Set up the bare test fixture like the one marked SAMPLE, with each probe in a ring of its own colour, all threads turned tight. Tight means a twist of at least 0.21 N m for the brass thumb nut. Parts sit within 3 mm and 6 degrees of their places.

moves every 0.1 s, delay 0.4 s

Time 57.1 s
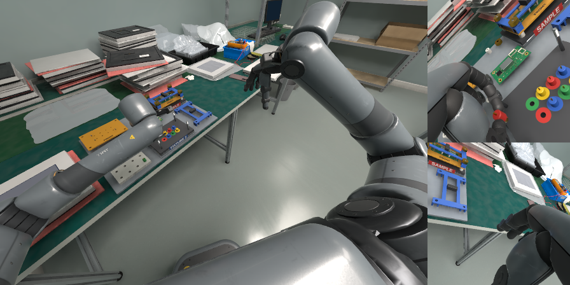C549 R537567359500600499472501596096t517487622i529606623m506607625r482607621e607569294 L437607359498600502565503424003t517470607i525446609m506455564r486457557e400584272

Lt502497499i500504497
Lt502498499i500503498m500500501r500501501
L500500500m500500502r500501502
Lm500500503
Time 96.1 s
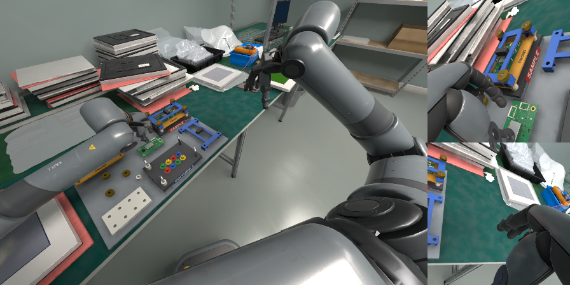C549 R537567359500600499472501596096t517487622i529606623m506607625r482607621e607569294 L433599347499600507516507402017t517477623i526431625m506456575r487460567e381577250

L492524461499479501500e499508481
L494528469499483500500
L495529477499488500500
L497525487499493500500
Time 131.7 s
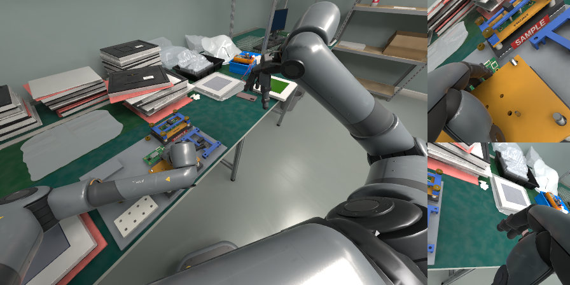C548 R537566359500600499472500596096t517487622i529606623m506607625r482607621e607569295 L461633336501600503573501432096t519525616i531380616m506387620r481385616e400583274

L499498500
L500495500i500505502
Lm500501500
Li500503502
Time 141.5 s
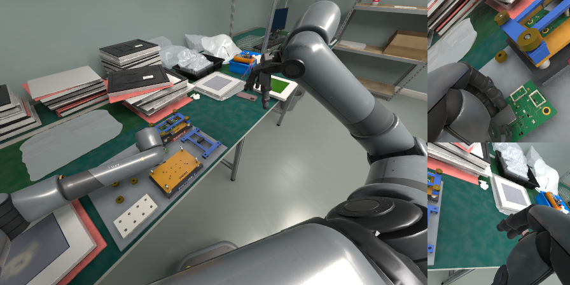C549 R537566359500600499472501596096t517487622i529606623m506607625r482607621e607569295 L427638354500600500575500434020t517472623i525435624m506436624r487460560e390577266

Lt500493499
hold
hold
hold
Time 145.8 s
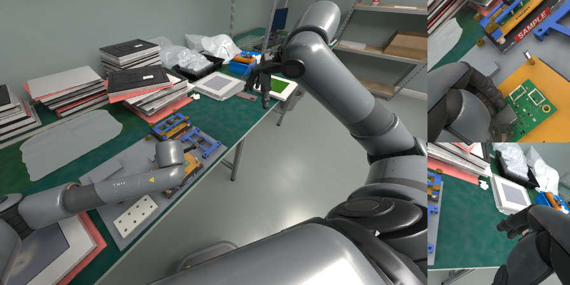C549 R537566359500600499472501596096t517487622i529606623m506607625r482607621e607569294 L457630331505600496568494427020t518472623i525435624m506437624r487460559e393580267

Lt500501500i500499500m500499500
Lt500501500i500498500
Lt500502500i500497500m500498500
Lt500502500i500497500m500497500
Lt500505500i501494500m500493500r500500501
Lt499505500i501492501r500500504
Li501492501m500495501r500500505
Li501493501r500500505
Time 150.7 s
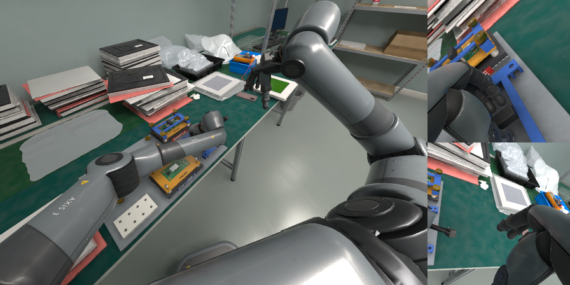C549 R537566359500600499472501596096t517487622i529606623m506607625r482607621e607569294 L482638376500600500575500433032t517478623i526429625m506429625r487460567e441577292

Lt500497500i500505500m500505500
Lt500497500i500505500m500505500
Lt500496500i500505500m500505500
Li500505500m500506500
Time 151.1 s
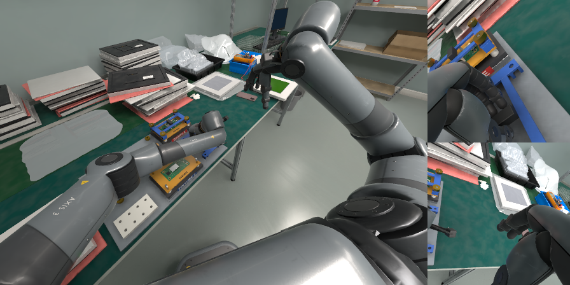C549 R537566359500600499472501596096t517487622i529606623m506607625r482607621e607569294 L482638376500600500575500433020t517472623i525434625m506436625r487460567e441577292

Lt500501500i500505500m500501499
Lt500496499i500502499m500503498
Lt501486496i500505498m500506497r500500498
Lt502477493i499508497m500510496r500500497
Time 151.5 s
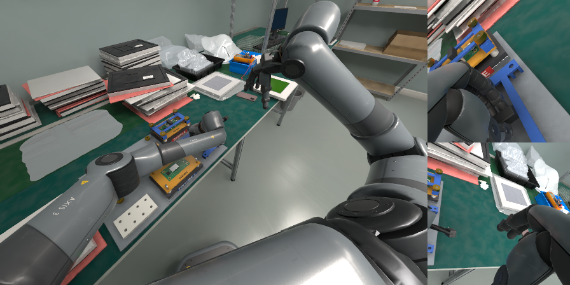C549 R537566359500600499472501596096t517487622i529606623m506607625r482607621e607569294 L482638376500600500575500433013t517470624i525440625m506440625r487460567e441577292

Lt502476491i499510496m500511495r500500497
Li499511496m500512495r500500497
Lt503477492r500500497
Lr500500497
Lr500500497
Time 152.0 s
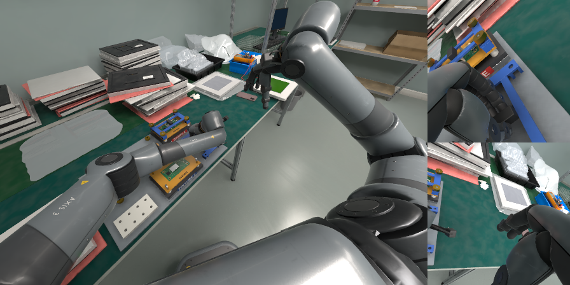C549 R537566359500600499472501596096t517487622i529606623m506607625r482607621e607569294 L482638376500600500575500433011t517468623i525441625m506441625r487460565e441577292

hold
Lt504477492r500500498
hold
hold
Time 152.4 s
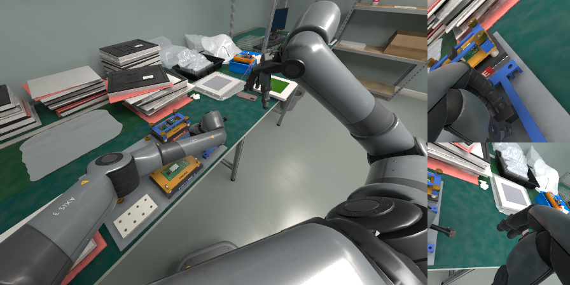C549 R537566359500600499472501596096t517487622i529606623m506607625r482607621e607569294 L482638376499600500575500433010t517468623i525441624m506442625r487460560e441577292

Lt502477492
hold
Lt501477491
L500500500
hold
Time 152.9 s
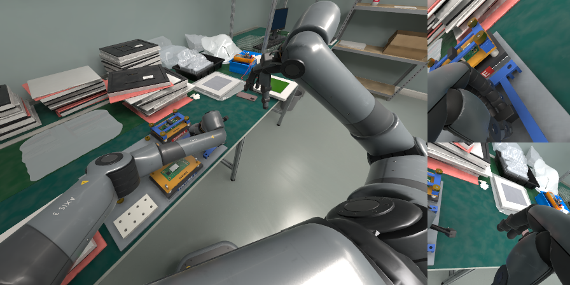C549 R537566359500600499472501596096t517487622i529606623m506607625r482607621e607569294 L482638376500600500574500433010t518468623i525441624m506442625r487460559e441577292

hold
hold
L500496500e498495502
L500492500
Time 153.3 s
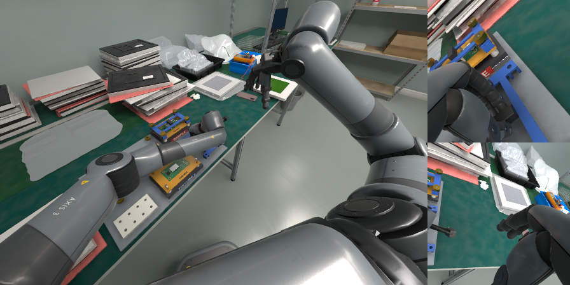C549 R537566359500600499472501596096t517487622i529606623m506607625r482607621e607569294 L482638376500600500575500433010t517468623i525441624m506442625r487460559e441577292

L500486501
L500483500
L500487500
L500494500
hold
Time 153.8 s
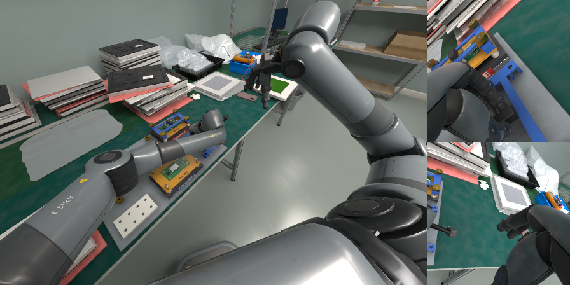C549 R537566359500600499472501596096t517487622i529606623m506607625r482607621e607569294 L482636376500600500575500433010t517468623i525441624m506442625r487460559e440575293

hold
L499489498500501500500
L497479496500503500500
L493473491500508500500
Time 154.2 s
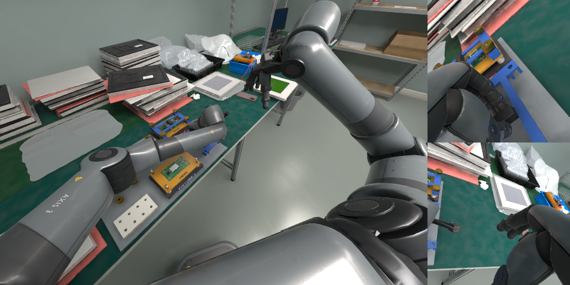C549 R537566359500600499472501596096t517487622i529606623m506607625r482607621e607569294 L482631377500600500575500433010t517468623i525441624m506442625r487460559e439574293

L489472485500514500500
L486476482500517500500e456489493
L485482481499518500500e458491490
L486487481499518500500e462495487
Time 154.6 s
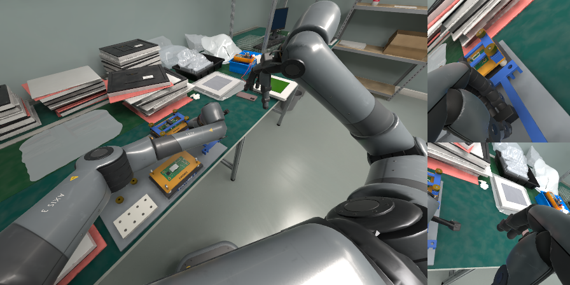C549 R537566359500600499472501596096t517487622i529606623m506607625r482607621e607569294 L482626375499600500572500431010t517468623i525441624m506442625r487460559e433572293

L487489481499518500500e464497484
L487491481500518500500e466496483
L486492480500518500500e466494481
L485493480499518500500
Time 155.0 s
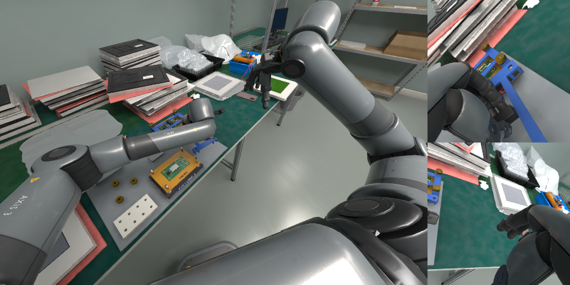C549 R537566359500600499472501596096t517487622i529606623m506607625r482607621e607569295 L476616368499600500553501415010t517468623i525441624m506442625r487460559e416568289

L486494481499518500500
L487496481500518499500
L487496481500518499500
L486496481500518500500
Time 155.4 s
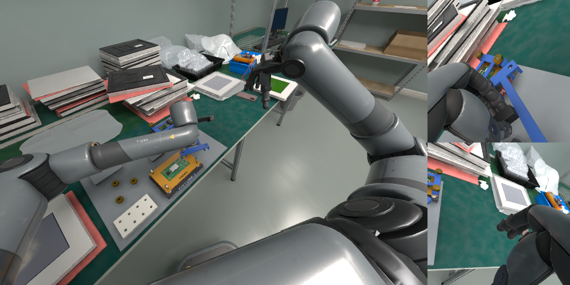C549 R537566359500600499472501596096t517487622i529606623m506607625r482607621e607569294 L470613360499600501528501404010t517468623i525441624m506442625r487460559e401566281

L486497481500518500500
L486498481499518500500
L486498481499518500500
L486499481500518500500e481485473
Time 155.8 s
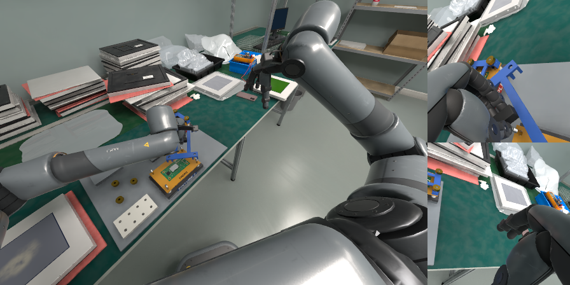C549 R537566359500600499472501596096t517487622i529606623m506607625r482607621e607569294 L464611351499600501501501400010t517468623i525441624m506442625r487460559e389564271

L486500481500518499500
L486501481500518500500
L486502481500518500500
L486503481499518500500
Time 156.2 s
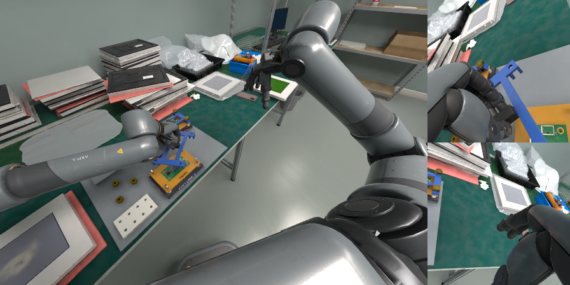C549 R537566359500600499472501596096t517487622i529606623m506607625r482607621e607568294 L458610343499600501474501404010t517468623i525441624m506442625r487460559e380560260

L487505482499517500500
L489507485500514500500
L492508489500511500500
L496506494
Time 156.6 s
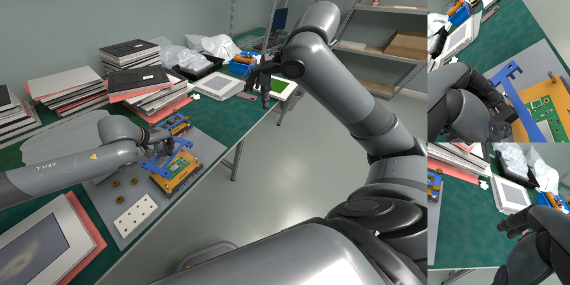C549 R537567359500600499472501596096t517487622i529606623m506607625r482607621e607569294 L452611335499600502449501414010t517468623i525441624m506442625r487460559e375554249

hold
hold
L500499500
L501499500
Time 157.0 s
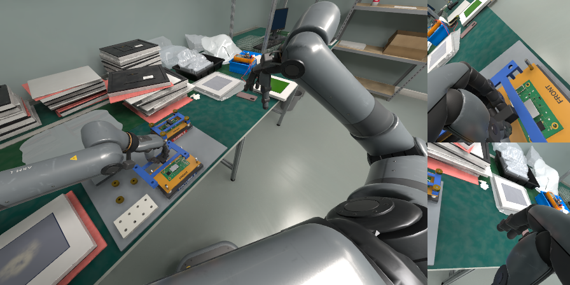C549 R537567359500600499472501596096t517487622i529606623m506607625r482607621e607569294 L448615329500600502433501426010t517468623i525441624m506442625r487460559e373551245

L509500502501501500500
L518501504502502499500
L524501505502502499500
L524502505502502500500
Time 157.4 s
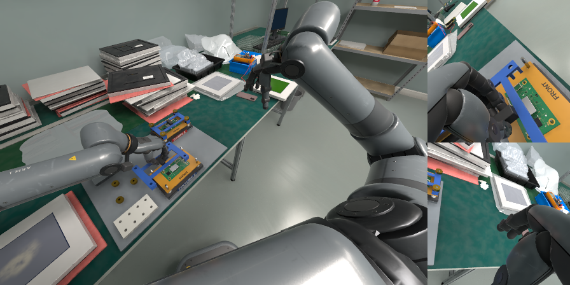C549 R537567359500600499472501596096t517487622i529606623m506607625r482607621e607569294 L448615329500600501433501426010t517468623i525441624m506442625r487460559e373551245

L516506503501502500500
L507510501
L502512500
L500511500
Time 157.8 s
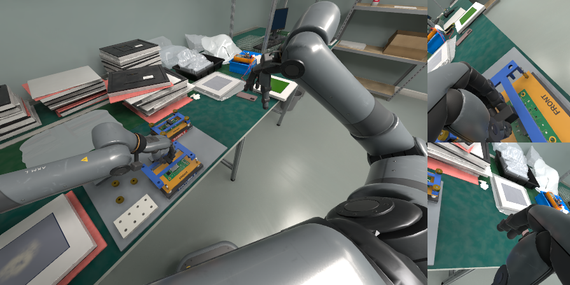C549 R537567359500600499472501596096t517487622i529606623m506607625r482607621e607569294 L457616331500600504431503428010t517468623i525441624m506442625r487460559e375556250

L500508500
L500505500
L500504500
L500504500
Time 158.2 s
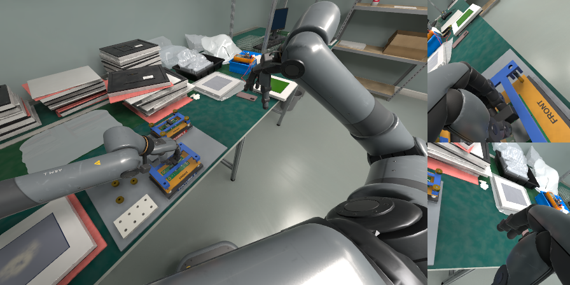C549 R537567359500600499472501596096t517487622i529606623m506607625r482607621e607569294 L459620332501600504430503428010t517468623i525441624m506442625r487460559e377559252

L500504499
L500504499
hold
hold
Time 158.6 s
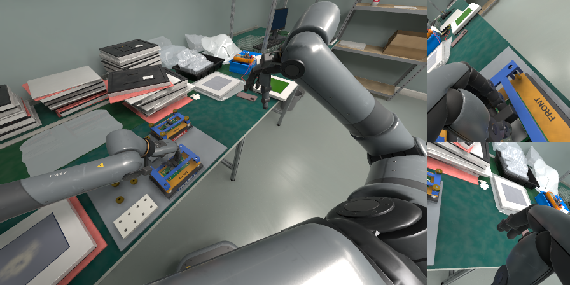C549 R537567359500600499472501596096t517487622i529606623m506607625r482607621e607569294 L459623332501600504430503428010t517468623i525441624m506442625r487460559e377561252

hold
L500504500
L501509500501500500500e501503501
L501508501
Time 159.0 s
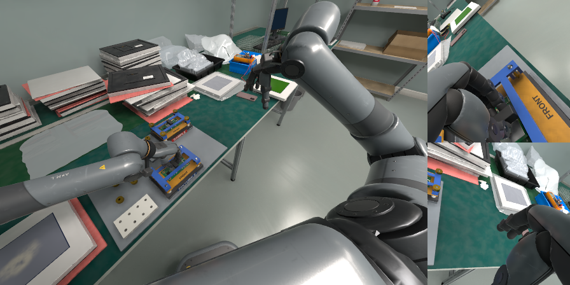C549 R537567359500600499472501596096t517487622i529606623m506607625r482607621e607569294 L459624332501600504430503428010t517468623i525441624m506442625r487460559e377561252

L501504501
L499504500
L498504499
hold
L498504500
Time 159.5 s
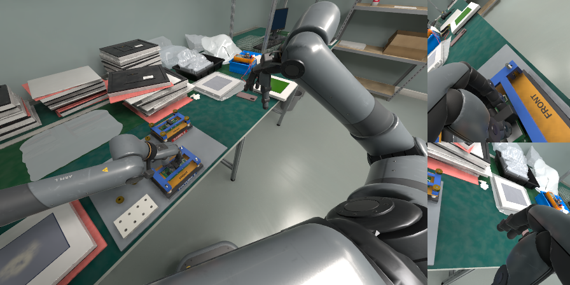C549 R537567359500600499472501596096t517487622i529606623m506607625r482607621e607569295 L459626332501600505430504428010t517468623i525441624m506442625r487460559e377562253

L499504500
L501504499
L500504499
L499504500
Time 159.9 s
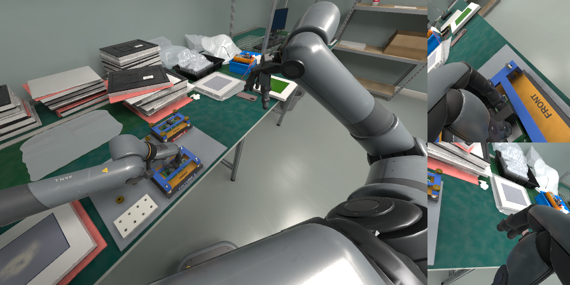C549 R537567359500600499472501596096t517487622i529606623m506607625r482607621e607569294 L459626332501600506430504428010t517468623i525441624m506442625r487460559e377562252

hold
hold
hold
L499501500499499500500
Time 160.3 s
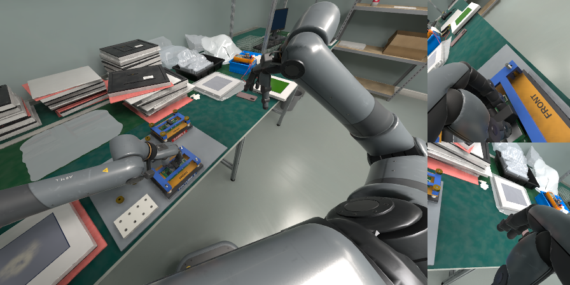C549 R537567359500600499472501596096t517487622i529606623m506607625r482607621e607569294 L459626332501600506430505428010t517468623i525441624m506442625r487460559e377562252

L499500500
L499501500499500500500
L499502500
L501502500
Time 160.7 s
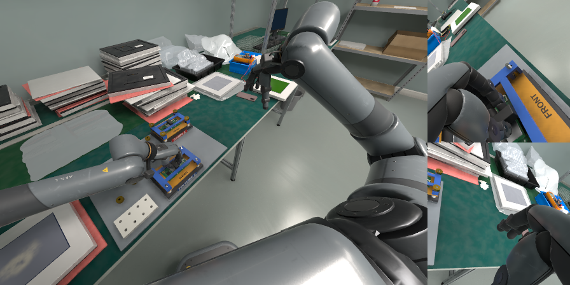C549 R537567359500600499472501596096t517487622i529606623m506607625r482607621e607569295 L459626332501600505431504428010t517468623i525441624m506442625r487460559e377562252

L501502501
L500502499
L498502498
L497502499
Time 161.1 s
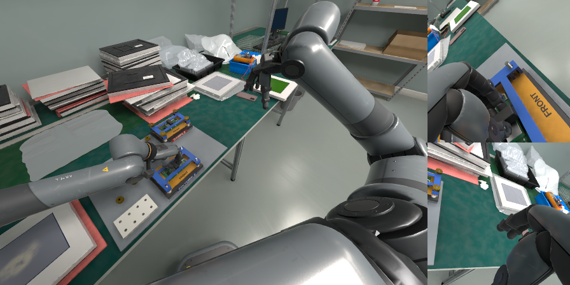C549 R537567359500600499472501596096t517487622i529606623m506607625r482607621e607569294 L459627332501600504431504428010t517468623i525441624m506442625r487460559e377562252

L498502501
L501502500
L503502498
L501502499
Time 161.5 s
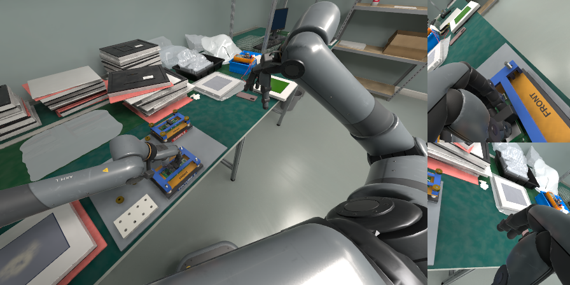C549 R537567359500600499472501596096t517487622i529606623m506607625r482607621e607569294 L458627332501600504431504428010t517468623i525441624m506442625r487460559e377562252

hold
L499501500
hold
hold
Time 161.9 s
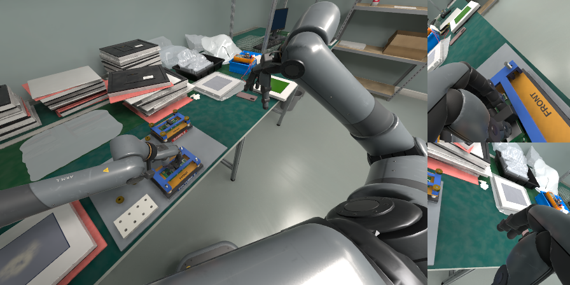C549 R537567359500600499472501596096t517487622i529606623m506607625r482607621e607569294 L459627332501600504431504428010t517468623i525441624m506442625r487460559e377563252

L499502500t502488496i500506498m500506497
Lt499500500i500501500m500501500
Lt500501500i500499500m500499500
Lt500501500i500498500m500498500
Lt500501500i500498500m500498500
Lt500502500i500497500m500497500
Lt500508500i501492500m500489500r500500503
Lt500507500m500488499r500500505
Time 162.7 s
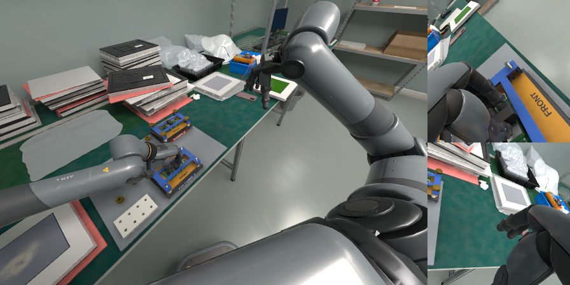C549 R537567359500600499472501596096t517487622i529606623m506607625r482607621e607569294 L459627332501600504431504428014t517470623i525440625m506440625r487460559e377563252

Lt500504500m500493499r500500506
Lm500499500r500500505
L500496500i500499500
L499489501
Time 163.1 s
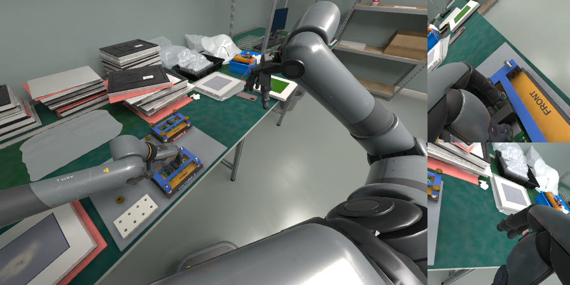C549 R537567359500600499472501596096t517487622i529606623m506607625r482607621e607569294 L458627332501600504431503428025t517475623i525434625m506433625r487460560e377563252

L495485505r500500501
L490486510
L488490513
L490493511
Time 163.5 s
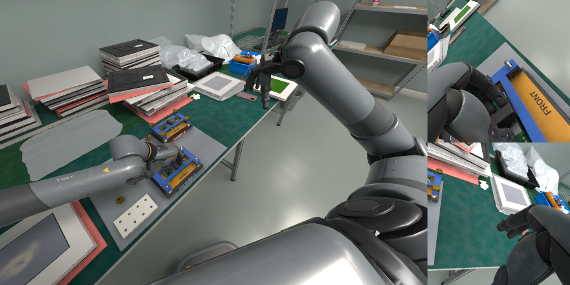C549 R537567359500600499472501596096t517487622i529606623m506607625r482607621e607569294 L458626332501600504431504428030t517477623i526430625m506429625r487460566e377562252

L494495507
hold
hold
hold
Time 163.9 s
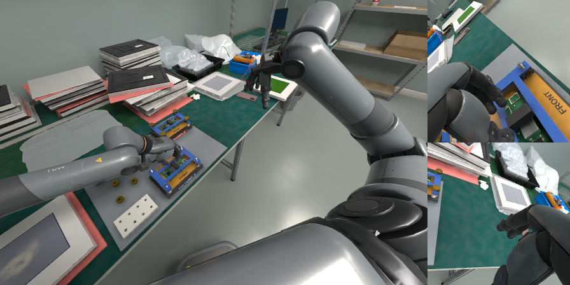C549 R537567359500600499472501596096t517487622i529606623m506607625r482607621e607569294 L455621336501600504431504428031t517477623i526430625m506430625r487460567e377558253

L494491506500495500500t500504500i500496500m500496500
L487483513499489500500
L477482524499481501500
L469487533499474501500
